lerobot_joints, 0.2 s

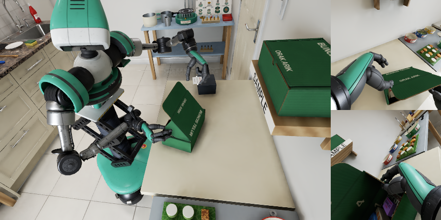R joints 20 39 -60 127 119 78 -7, 479 -91 122, 89 45 -3, 45 -90 0, 1, tips 16 38 124, 25 54 126, 5 54 123, -10 43 55, -22 42 50. L joints 68 55 -36 112 78 -74 61, 535 131 267, -10 -61 -79, -99 0 12, 51, tips 15 -14 124, 24 -79 125, 6 -80 125, -10 -40 66, -21 -39 60. Torso joints 192. Base. Camera 757 -576 784, -36 63 -69, 91 40 -11
{"right_j1.pos": 20.4, "right_j2.pos": 38.6, "right_j3.pos": -60.5, "right_j4.pos": 126.8, "right_j5.pos": 119.2, "right_j6.pos": 78.0, "right_j7.pos": -6.7, "right_grip.pos": 1, "right_thumb_x.pos": 16.1, "right_thumb_y.pos": 38.0, "right_thumb_z.pos": 124.3, "right_index_x.pos": 25.1, "right_index_y.pos": 53.5, "right_index_z.pos": 126.2, "right_middle_x.pos": 5.5, "right_middle_y.pos": 54.2, "right_middle_z.pos": 122.8, "right_ring_x.pos": -10.2, "right_ring_y.pos": 42.8, "right_ring_z.pos": 55.5, "right_little_x.pos": -22.0, "right_little_y.pos": 42.1, "right_little_z.pos": 50.5, "left_j1.pos": 67.7, "left_j2.pos": 54.6, "left_j3.pos": -36.4, "left_j4.pos": 112.5, "left_j5.pos": 78.3, "left_j6.pos": -74.4, "left_j7.pos": 60.8, "left_grip.pos": 53, "left_thumb_x.pos": 15.2, "left_thumb_y.pos": -13.9, "left_thumb_z.pos": 124.2, "left_index_x.pos": 23.6, "left_index_y.pos": -79.5, "left_index_z.pos": 125.2, "left_middle_x.pos": 6.4, "left_middle_y.pos": -79.8, "left_middle_z.pos": 125.2, "left_ring_x.pos": -9.7, "left_ring_y.pos": -39.8, "left_ring_z.pos": 65.7, "left_little_x.pos": -21.0, "left_little_y.pos": -39.0, "left_little_z.pos": 59.9, "t1.pos": 192.1, "forward.pos": 0.0, "left.pos": 0.0, "turn_left.pos": 0.0}

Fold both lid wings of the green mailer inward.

{"right_j1.pos": 20.5, "right_j2.pos": 38.9, "right_j3.pos": -60.5, "right_j4.pos": 126.8, "right_j5.pos": 119.2, "right_j6.pos": 77.5, "right_j7.pos": -6.5, "right_grip.pos": 0, "right_thumb_x.pos": 14.8, "right_thumb_y.pos": 54.0, "right_thumb_z.pos": 118.8, "right_index_x.pos": 21.1, "right_index_y.pos": 40.5, "right_index_z.pos": 121.0, "right_middle_x.pos": 5.3, "right_middle_y.pos": 49.2, "right_middle_z.pos": 120.5, "right_ring_x.pos": -10.3, "right_ring_y.pos": 43.1, "right_ring_z.pos": 55.2, "right_little_x.pos": -21.6, "right_little_y.pos": 42.1, "right_little_z.pos": 50.5, "left_j1.pos": 80.6, "left_j2.pos": 42.6, "left_j3.pos": -46.5, "left_j4.pos": 110.1, "left_j5.pos": 68.4, "left_j6.pos": -88.5, "left_j7.pos": 63.4, "left_grip.pos": 53, "left_thumb_x.pos": 15.3, "left_thumb_y.pos": -14.0, "left_thumb_z.pos": 124.2, "left_index_x.pos": 23.9, "left_index_y.pos": -80.2, "left_index_z.pos": 124.9, "left_middle_x.pos": 6.5, "left_middle_y.pos": -79.7, "left_middle_z.pos": 125.1, "left_ring_x.pos": -9.8, "left_ring_y.pos": -39.8, "left_ring_z.pos": 65.7, "left_little_x.pos": -20.8, "left_little_y.pos": -39.1, "left_little_z.pos": 59.8, "t1.pos": 192.1, "forward.pos": 0.0, "left.pos": 0.0, "turn_left.pos": 0.0}
